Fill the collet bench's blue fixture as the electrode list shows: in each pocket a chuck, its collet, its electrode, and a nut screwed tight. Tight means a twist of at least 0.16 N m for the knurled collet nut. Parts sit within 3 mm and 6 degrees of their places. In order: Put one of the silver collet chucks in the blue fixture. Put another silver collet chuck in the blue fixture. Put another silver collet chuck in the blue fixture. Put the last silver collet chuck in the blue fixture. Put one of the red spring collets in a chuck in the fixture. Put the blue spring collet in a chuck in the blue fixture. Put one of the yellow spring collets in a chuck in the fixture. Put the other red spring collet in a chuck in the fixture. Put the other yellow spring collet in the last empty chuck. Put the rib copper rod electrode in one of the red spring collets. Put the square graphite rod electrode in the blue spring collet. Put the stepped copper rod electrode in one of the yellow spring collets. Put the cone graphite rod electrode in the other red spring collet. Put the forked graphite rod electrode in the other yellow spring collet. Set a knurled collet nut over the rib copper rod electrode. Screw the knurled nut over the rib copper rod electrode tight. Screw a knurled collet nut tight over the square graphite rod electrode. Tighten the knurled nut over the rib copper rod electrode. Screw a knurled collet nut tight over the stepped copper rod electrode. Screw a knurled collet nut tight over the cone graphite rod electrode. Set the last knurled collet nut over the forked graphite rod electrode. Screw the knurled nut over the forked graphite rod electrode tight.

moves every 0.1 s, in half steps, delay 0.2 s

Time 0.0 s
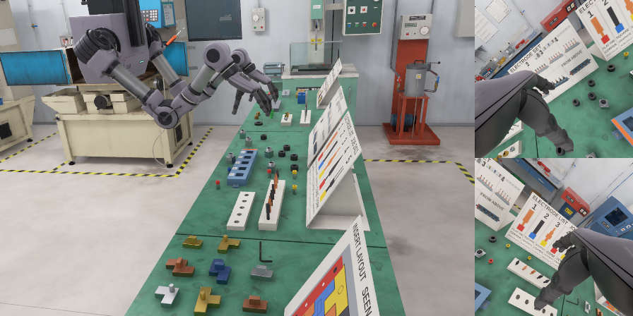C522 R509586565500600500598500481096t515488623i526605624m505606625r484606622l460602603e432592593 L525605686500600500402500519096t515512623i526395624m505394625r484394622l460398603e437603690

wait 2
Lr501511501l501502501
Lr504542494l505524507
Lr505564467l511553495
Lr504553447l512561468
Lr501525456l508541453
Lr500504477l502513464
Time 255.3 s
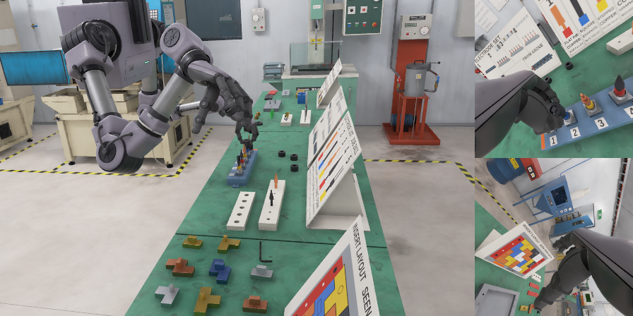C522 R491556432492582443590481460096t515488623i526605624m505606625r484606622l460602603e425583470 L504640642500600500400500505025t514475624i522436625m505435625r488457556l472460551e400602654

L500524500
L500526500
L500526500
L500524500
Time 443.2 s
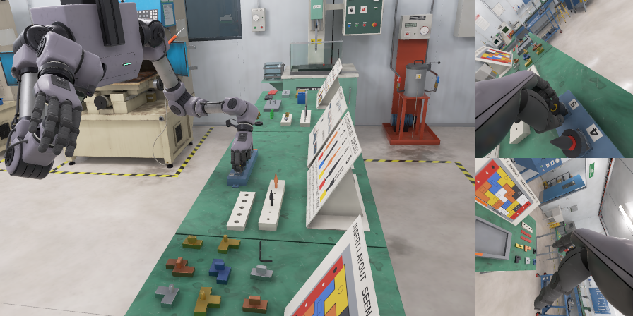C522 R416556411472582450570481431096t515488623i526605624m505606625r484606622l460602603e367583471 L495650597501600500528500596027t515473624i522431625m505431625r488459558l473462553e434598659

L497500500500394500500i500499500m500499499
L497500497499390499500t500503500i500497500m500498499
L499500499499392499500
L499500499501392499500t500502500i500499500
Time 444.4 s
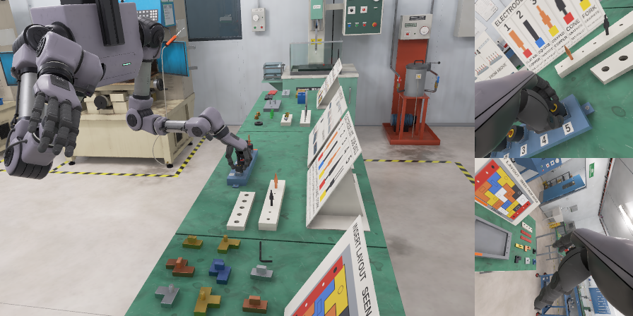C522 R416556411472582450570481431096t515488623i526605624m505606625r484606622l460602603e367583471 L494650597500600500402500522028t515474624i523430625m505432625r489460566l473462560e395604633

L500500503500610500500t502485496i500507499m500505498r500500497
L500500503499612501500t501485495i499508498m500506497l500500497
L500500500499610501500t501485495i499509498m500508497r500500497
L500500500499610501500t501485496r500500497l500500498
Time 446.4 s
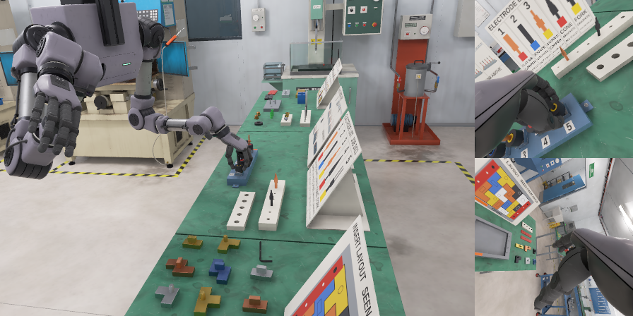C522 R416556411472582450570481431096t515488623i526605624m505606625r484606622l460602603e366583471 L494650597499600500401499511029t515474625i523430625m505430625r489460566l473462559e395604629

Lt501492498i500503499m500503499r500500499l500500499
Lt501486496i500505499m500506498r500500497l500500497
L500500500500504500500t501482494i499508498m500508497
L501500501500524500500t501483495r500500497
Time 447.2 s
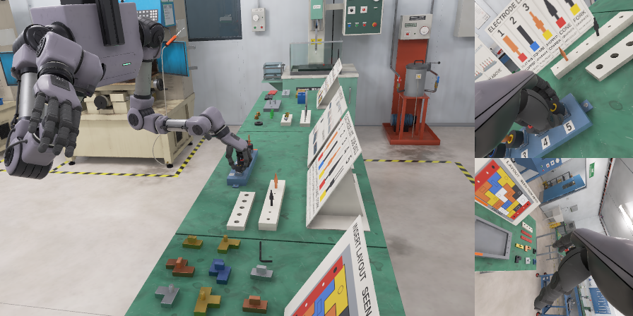C522 R416556411472582450570481431096t515488623i526605624m505606625r484606622l460602603e367583471 L494651597500600500407500537025t515471624i522432625m505431625r489460561l473462556e397604638

L503500503499612501500
L501500501499610501500r500499498l500499498
L501500501499612501500
L501500501500610503500r500499498l500499498
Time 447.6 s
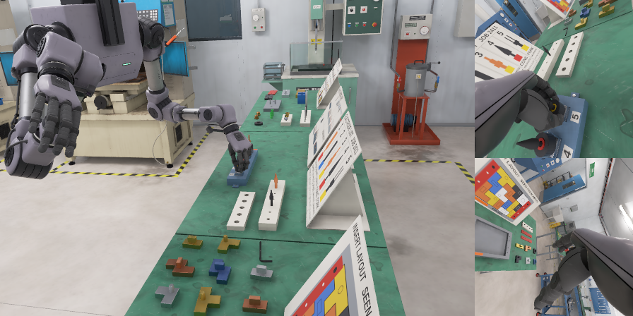C522 R416556411472582450570481431096t515488623i526605624m505606625r484606622l460602603e367583471 L494650597501600501463499593025t516471624i522432625m505431625r488459558l473462553e417599660

L501498501500602503500t500487496i500506498m500506498r500499499
L501498501497564503500t500496499i500502499m500502499r500500501l500500501
L500500500499516501500t500501500i500499500m500499500r500501501
L500500500500458500500
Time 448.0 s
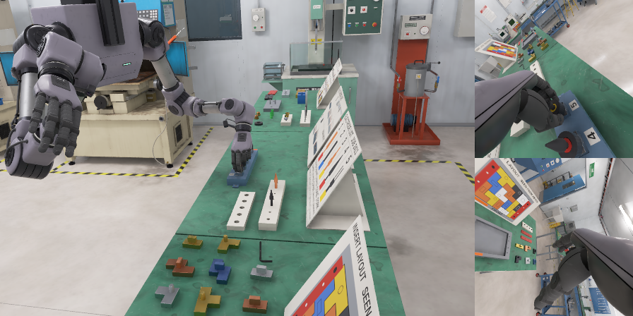C522 R416556411472582450570481431096t515488623i526605624m505606625r484606622l460602603e367583471 L495650598501600500529500596026t516472624i522432625m505431625r488458557l473461552e434598659

L499500499500414500500t500501500i500499500
L497500500500396500500i500499500m500499500
L499500499500394500500t500503500i500498500m500497500
L499500499499392499500t500504500i500497500m500496500
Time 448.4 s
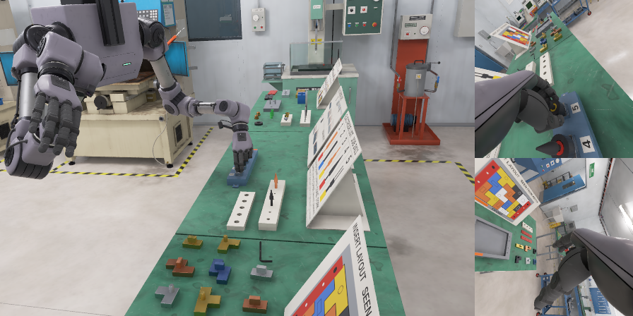C522 R416556411472582450570481431096t515488623i526605624m505606625r484606622l460602603e366583470 L494650598500600501478499598029t515473624i523429625m505429625r488459557l473461553e422598662

L499500499499390499500t500503500i500498500m500497500
L497500497501390499500t500503500m500499500r500501503l500501502
L499500496501394499500t500498500i500502500m500502500r500501509l500501506
L500498497503412497500t500495500i500505500m500505500
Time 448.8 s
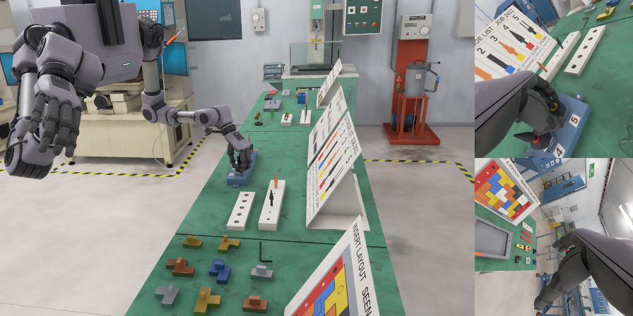C522 R416556411472582450570481431096t515488623i526605624m505606625r484606622l460602603e366583471 L494651598499600500415499552036t515477624i523427625m505426625r488459558l473462554e401603645

L499500499503440497500
L500500500501488499500t500496500i500505500m500505500
L500500500503536500500t500501500i500501500m500505500
L501500504503574500500t500497499i500502499m500501499
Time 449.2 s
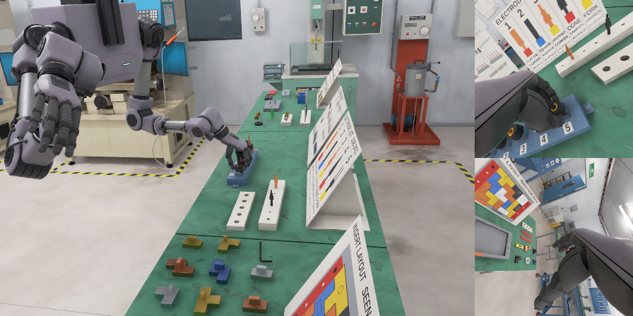C522 R416556411472582449570481431096t515488623i526605624m505606625r484606622l460602603e367583471 L494650597500600499401500513028t515474625i523430626m505430625r489460566l473462559e394604630

L500502503500596500500t500490498i500506499m500502499r500500498l500500498
L499500501499610501500t501483495i499509498m500504498r500500497
L500498500499612501500t501483495i499509498m500506498l500500497
L500500500499612501500i499511498m500508498r500500497
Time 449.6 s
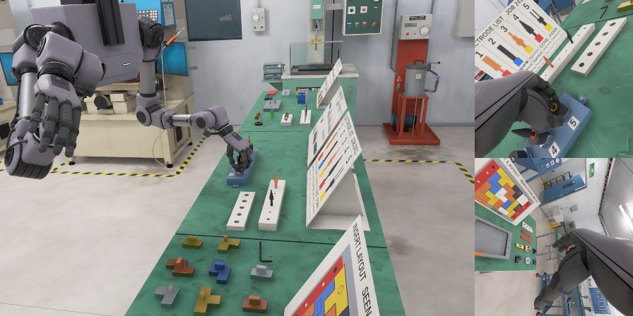C522 R416556411472582450570481431096t515488623i526605624m505606625r484606622l460602603e367583471 L494651597500600501429499570026t515472624i522430626m505431625r489460565l473462558e406602650

L501500501499612501500r500500497l500500498
L501500501497610503500l500500498
L500498500499604504500t501488497i499508498m500505498
L500498500500566503500t500496499i500502499m500502499r500500501l500500501
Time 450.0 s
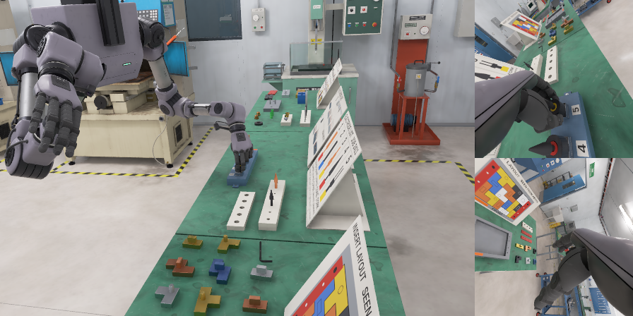C522 R416556411472582450570481431096t515488623i526605624m505606625r484606622l460602603e367583471 L495651598501600501502499600025t515471624i522431626m505432625r489460561l473462555e428598662

L499500499499516501500t500499500i500499500m500499500
L499500501499458501500t500500499
L499500501501414501500t500500499i500498500m500498500
L496500499500394500500t501500500
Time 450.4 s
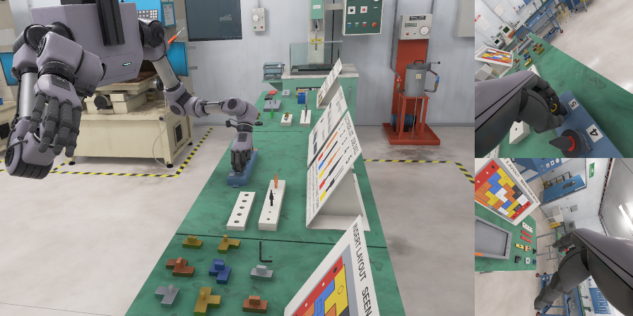C522 R416556411472582450570481431096t515488623i526605624m505606625r484606622l460602603e367583471 L495651598500600500517500599028t514473624i523430626m505431625r489460562l473462556e432597660

L497500497499390499500t501503501i500497500m500497500
L499500499499390499500m500497500
L499500499500388497500t500502500i500498500
L499498496501390499500t500503500m500499500r500500502l500500501
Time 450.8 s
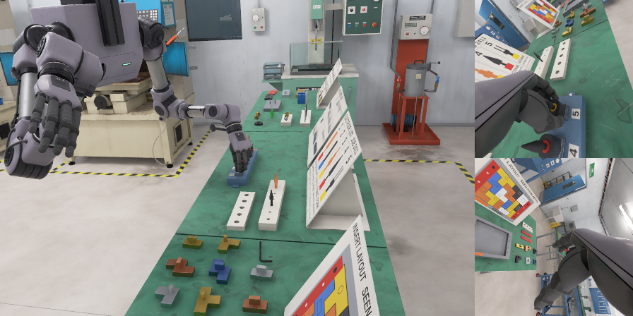C522 R416556411472582450570481431096t515488623i526605624m505606625r484606622l460602603e366583470 L494651598499600500442499582033t515475624i523427626m505428625r489460562l473462556e411601657

L499498496501396499500t500498500i500504499m500502500r500500504l500500503
L500498497501412499500t500496500i499506500m500505500
L500500497503436497500
L501500499503462497500t500496500i500499500m500505500
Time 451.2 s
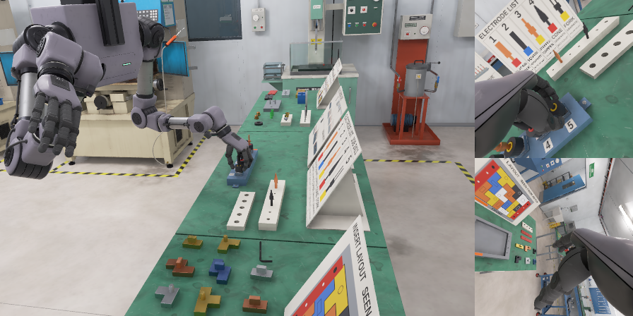C522 R416556411472582449570481431096t515488623i526605624m505606625r484606622l460602603e366583471 L494651597499600499402499521031t515475624i523429625m505429625r489460565l473462559e396604633

L500500500t500499500i500502500m500501500
Lt501493498i500505499m500503499r500500499l500500499
Lt501487496i499508498m500506497r500500497l500500497
L500500500500504500500t501488497m500506498
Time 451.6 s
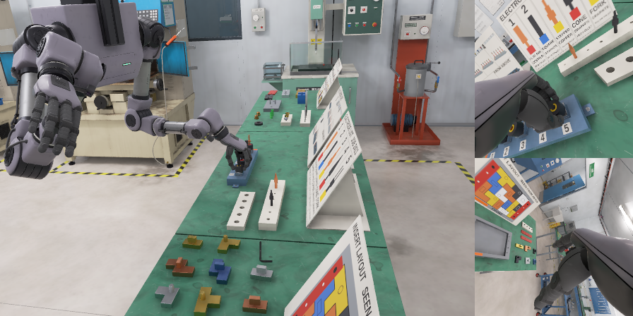C522 R416556411472582450570481431096t515488623i526605624m505606625r484606622l460602603e367583471 L494650597500600500400500505028t515473624i522431626m505431626r489460566l473462559e394604627

L500500500500522500500t500488497i499507498m500506498r500500497
L500500503500548500500r500500497l500500498
L500500503500576500500t501487496m500506498l500500498
L500500503500598500500t501485496i499508498m500507498r500500497l500500498
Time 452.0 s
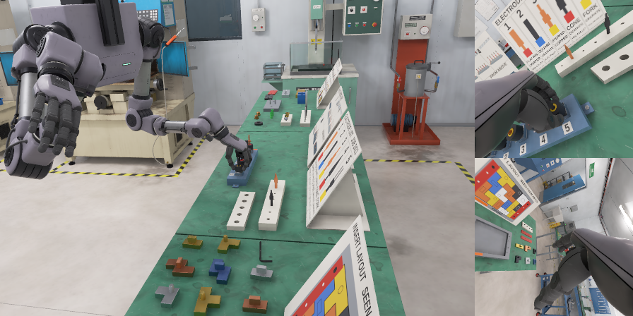C522 R416556411472582450570481431096t515488623i526605624m505606625r484606622l460602603e367583471 L494651597500600500402500522026t515472624i522432625m505431625r489460562l473462556e395604632

L501500501499608501500t501484495i499509498m500508497r500499497l500499498
L501500501499610501500l500499498
L501498501499612501500r500499497l500499498
L501500501499610501500
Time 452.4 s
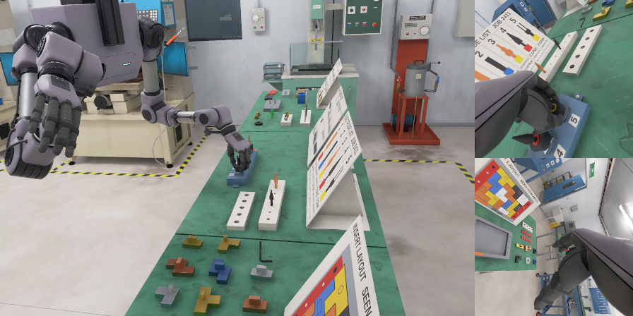C522 R416556411472582450570481431096t515488623i526605624m505606625r484606622l460602603e367583471 L494651597501600501445500583025t516472624i522432625m505432625r488459558l473462553e411601656

L503500503500612503500
L501498501499604501500t501488497i500506499m500506499r500499499l500499499
L503498500499564501500t500496499i500502499m500502499r500500501l500499500
L500500500500514503500t500501500i500499500m500499500l500500501
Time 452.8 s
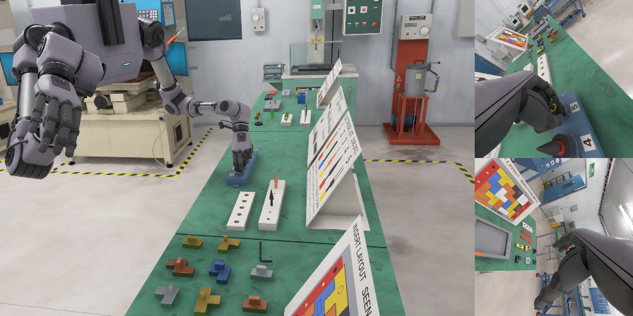C522 R416556411472582450570481431096t515488623i526605624m505606625r484606622l460602603e367583471 L494651598501600501521499598025t515472624i522432625m505432625r488458556l473461552e432598660

L499500499500458503500l500501501
L500500500500414500500t500501500i500499500m500499500
L497500500500394500500i500499500m500499500
L497500500499390499500t500502500i500498500m500497500
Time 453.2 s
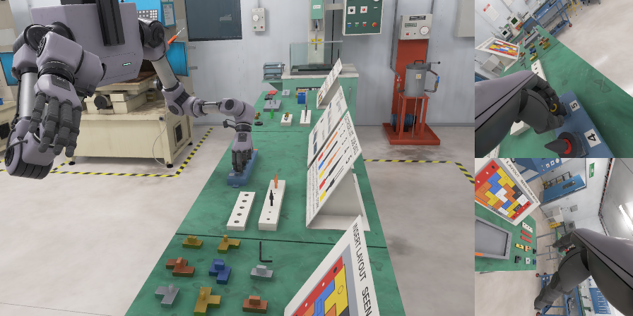C522 R416556411472582450570481431096t515488623i526605624m505606625r484606622l460602603e366583471 L495651597500600501499499600029t515474624i523430625m505430625r488458557l473461553e428598662

L499500499499390499500
L499500499500390497500
L499500496501390499500m500501500
L499500496501394499500i500502500r500502509l500501507
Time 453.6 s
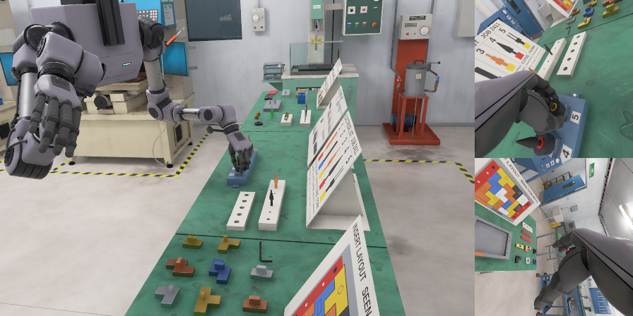C522 R416556411472582450570481431096t515488623i526605624m505606625r484606622l460602603e366583471 L494651598499600500426500568033t515475624i523428625m505427625r488458557l473461553e406602651

L500498497503414497500t500496500i500505500m500504500
L500498497503440497500m500504500
L500500500501488499500i500500499m500504501
L500502503503536500500t500502500m500504500
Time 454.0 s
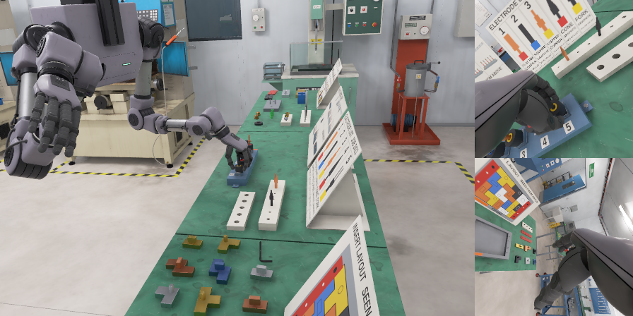C522 R416556411472582449570481431096t515488623i526605624m505606625r484606622l460602603e366583471 L494650597500600499401500511029t515474624i522430626m505430625r489460566l473462559e394604629

L500502506501574501500t500497499i500504499m500501499
L499500501500596500500t501491498i499509499m500503498r500500497l500500498
L500498500500608500500t501484496i499511499m500506498
L500500500499612501500t501484496i499510498m500507498r500500497l500500497
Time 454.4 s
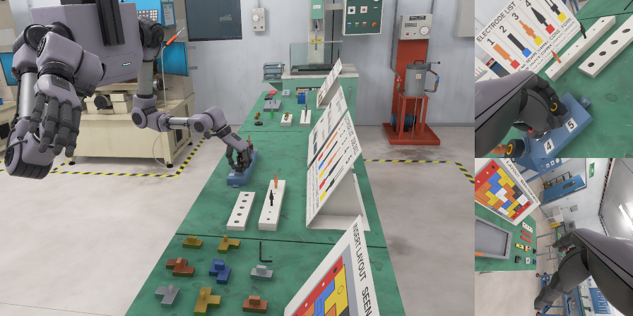C522 R416556411472582450570481431096t515488623i526605624m505606625r484606622l460602603e367583471 L494651597500600501416499554027t515473624i522431625m505432625r489460566l473462559e401603644

L500500500497610503500r500500497
L501500501499610501500r500500497l500500498
L501500501499612501500t502485496l500500498
L499498501499606501500t502489497i499507498m500505498
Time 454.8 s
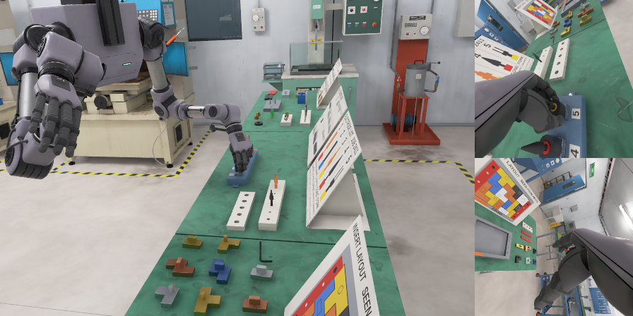C522 R416556411472582450570481431096t515488623i526605624m505606625r484606622l460602603e367583471 L495651597501600501481499598025t515472624i522431625m505433625r489460562l473462556e422598661

L499498501497564503500t500496499i500502499m500502499r500500501l500500501
L500500500500516503500t500501500i500499500m500499500
L499500501501458501500
L497500500500414500500t500501500i500499500m500499500
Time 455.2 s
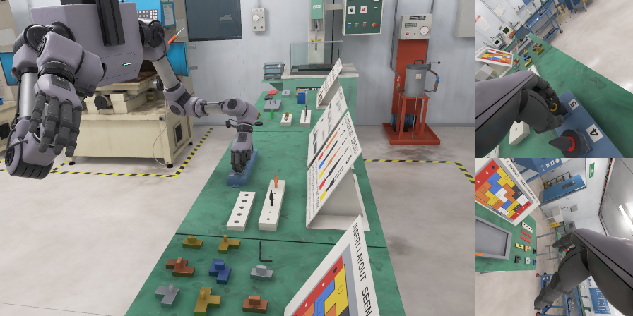C522 R416556411472582450570481431096t515488623i526605624m505606625r484606622l460602603e367583471 L495651597501600500528500596027t515473624i523430625m505432625r489460561l473462556e434598658

L496500501500394500500i500499500m500499500
L499500499499390499500t500503500i500497500m500497500
L500500497499388499500
L497500497499390499500i500499500
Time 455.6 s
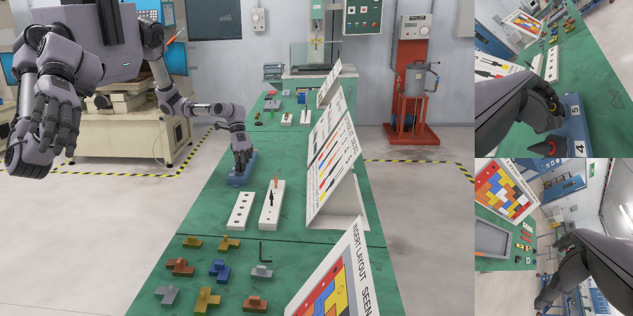C522 R416556411472582450570481431096t515488623i526605624m505606625r484606622l460602603e366583471 L495651598499600501460499592030t514475624i523429625m505430625r489460562l473462557e417599660

L497500497501388499500t500502500r500500502l500500501
L500498497501392499500t501499500i500502500m500501500r500500504l500500503
L500498497503412497500t501496500i500505500m500504500
L501498499503436497500
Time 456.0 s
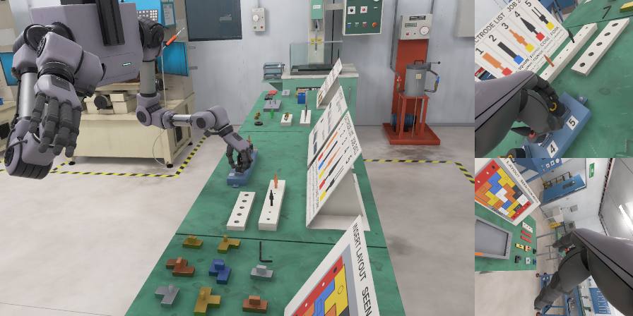C522 R416556411472582449570481431096t515488623i526605624m505606625r484606622l460602603e366583471 L494651597499600499406499534034t515477624i523428625m505428625r489460564l473462558e398604638

L501500499501462499500t500496500i500505500m500504500
L499500499t500501500i500501500m500500501
Lt500495499i500503499m500503499r500500499l500500499
Lt501488497i500506498m500506498r500500497l500500497
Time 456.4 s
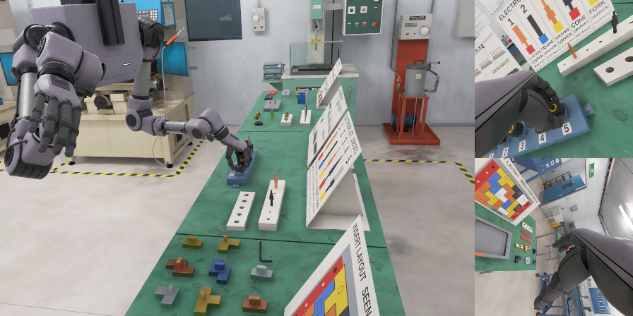C522 R416556411472582450570481431096t515488623i526605624m505606625r484606622l460602603e367583471 L494651597500600500400500504028t515474624i522431626m505431626r489460566l473462560e394604627

L500500500501504499500t501484496i499509498m500508497
L501500501500524500500r500500497
L500500503500548500500t501485496i499509498m500508497r500500497l500500498
L500500503500576500500l500500498
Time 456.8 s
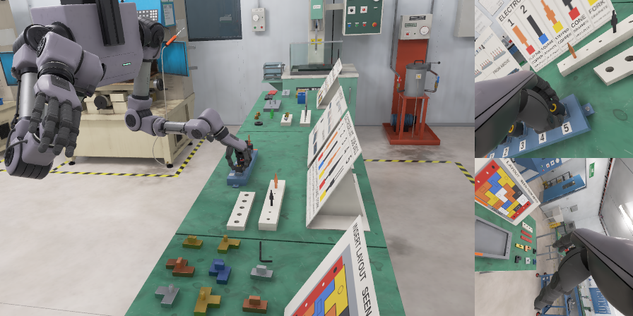C522 R416556411472582450570481431096t515488623i526605624m505606625r484606622l460602603e367583471 L494651597500600500401500512025t515472624i522432625m505432625r489460563l473462557e394604629

L500500503500598500500r500500497l500500498
L501500504500608500500r500499497l500500498
L500500503499610501500
L500500503499612501500r500499498l500499498
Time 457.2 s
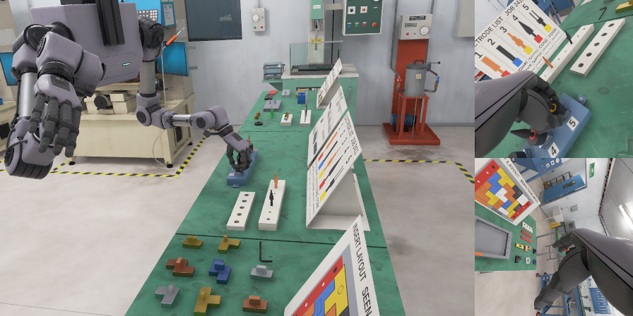C522 R416556411472582450570481431096t515488623i526605624m505606625r484606622l460602603e367583471 L494651597500600501428500570025t516472624i522433625m505432625r489460559l473462554e405602650

L503500503499612501500
L501500501499610501500r500499498l500499498
L501500501499602501500t500488497i500506498m500506498r500499499
L503500500499562501500t500496499i500502499m500502499r500500501l500501500
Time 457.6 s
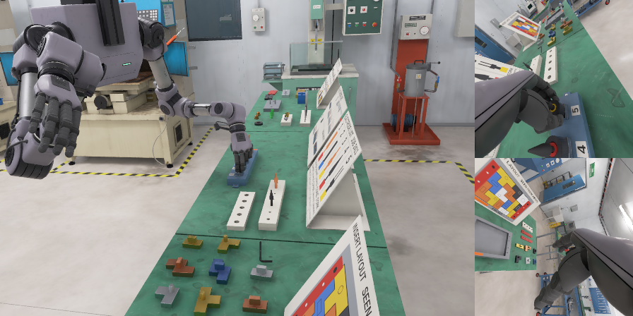C522 R416556411472582450570481431096t515488623i526605624m505606625r484606622l460602603e367583471 L494651597501600501503499600025t515472624i522433625m505432625r488459557l473461552e428598661

L503500500500514503500t500501500i500499500m500499500r500501501
L500500500500458503500l500500501
L499502501500414500500t500501500i500499500m500499500
L496502501500394500500i500499500m500499500
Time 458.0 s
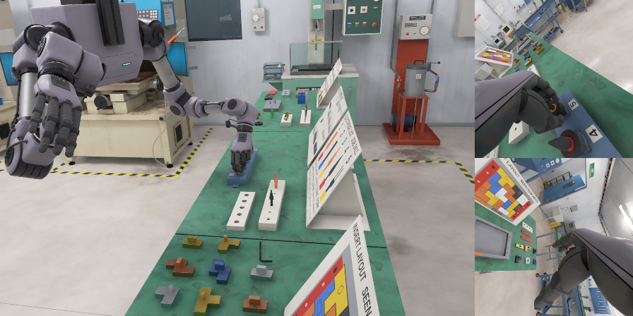C522 R416556411472582450570481431096t515488623i526605624m505606625r484606622l460602603e367583471 L495651597500600500517500599028t515474624i522431625m505431625r488459557l473462552e432598660

L496500499499392499500t500503500i500498500m500497500
L500498497500390497500i500498500
L499500499500390497500r500500501l500500501
L500500497501390499500r500500503l500501503
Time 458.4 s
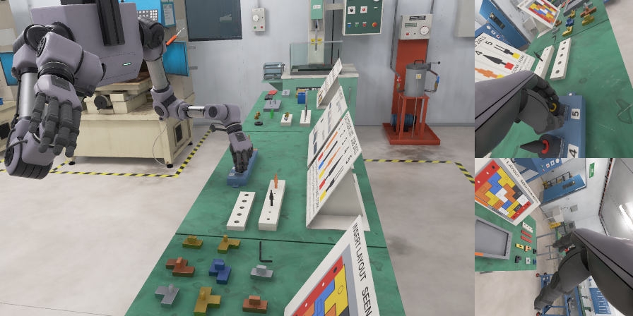C522 R416556411472582450570481431096t515488623i526605624m505606625r484606622l460602603e366583470 L494651597499600500442499581033t515476624i523429625m505428625r488459557l473461553e411601656

L500500497501396499500t500499500i500502500m500501500r500501509l500501507
L499498496501414499500t500496500i500505500m500504500
L500498497501438499500
L500500500501486499500i500500499m500504500
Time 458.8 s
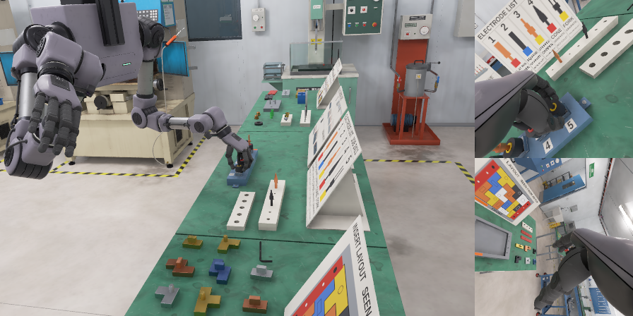C522 R416556411472582449570481431096t515488623i526605624m505606625r484606622l460602603e366583471 L494651597499600499402499521032t515476624i523429625m505429625r489460565l473462559e396604633

L499502501501534499500t500502500i500501500m500499500
L499502504503574500500t500495499i500504499m500502499r500500499l500500499
L500500503500598500500t501489497i499508499m500505498r500500497l500500497
L501498501500608500500t501484496i499510498m500508498
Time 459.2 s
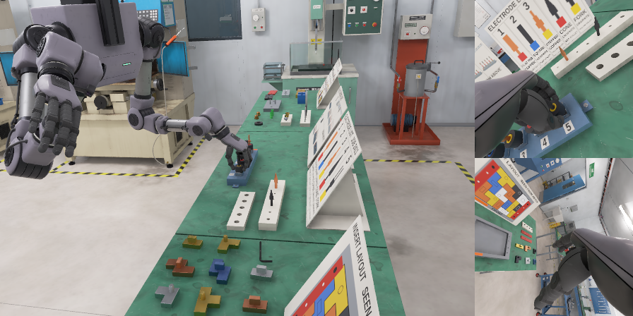C522 R416556411472582450570481431096t515488623i526605624m505606625r484606622l460602603e367583471 L494651597500600501407500537029t515474624i523430625m505430625r489460566l473462560e397604638

L501498501500612500500r500500497
L500498500499612501500i499509498m500508498r500500497l500500498
L501498501497612503500l500500498
L501498501497612503500r500500497l500500498
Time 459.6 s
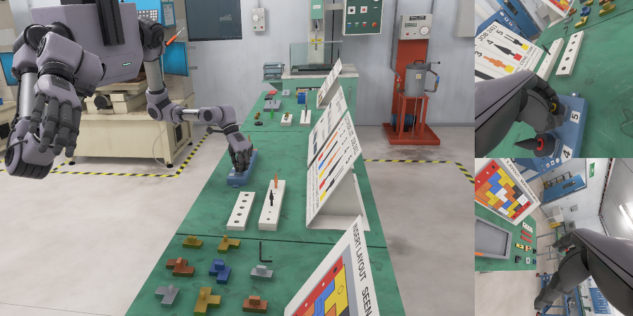C522 R416556411472582450570481431096t515488623i526605624m505606625r484606622l460602603e367583471 L494651597501600501462499593025t515472624i522432625m505432625r489460562l473462557e417600659

L501498501499602501500t501489497i500506498m500505498
L500498500499564501500t500496499i500502499m500502499r500500501l500500501
L500498500500516503500t500501500i500499500m500499500
L500500500500458503500
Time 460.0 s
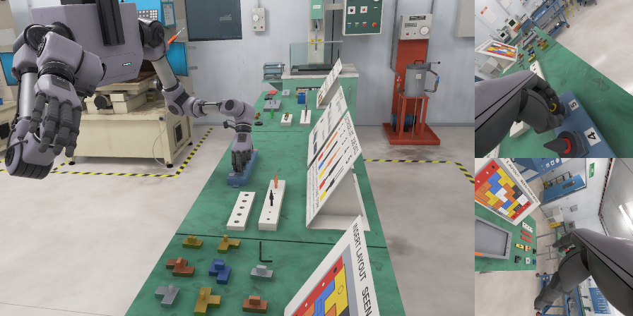C522 R416556411472582450570481431096t515488623i526605624m505606625r484606622l460602603e367583471 L495651597501600500529500596026t516473624i522432625m505432625r489460560l473462555e434598658

L500500500500414500500i500499500m500499500
L496500501500396500500t500501500i500499500m500499500
L496500499499392499500t500502500i500498500m500497500
L500500497500390497500
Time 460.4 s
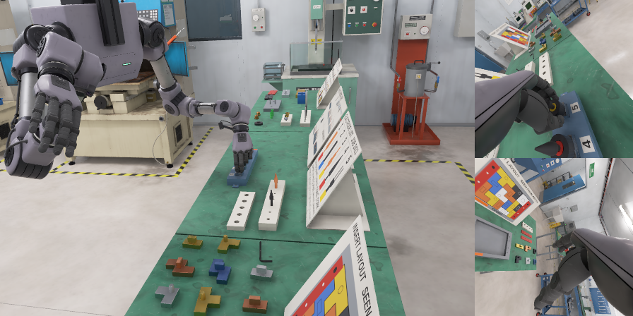C522 R416556411472582450570481431096t515488623i526605624m505606625r484606622l460602603e366583470 L494651598499600501478499598029t515474624i523430625m505430625r489460562l473462556e422598662

L500500497501392499500
L499500499501388499500t500501500
L497498497501394499500t500500501i500502500m500501500r500500504l500500504
L499498496501412499500t500497501i500505500m500505500
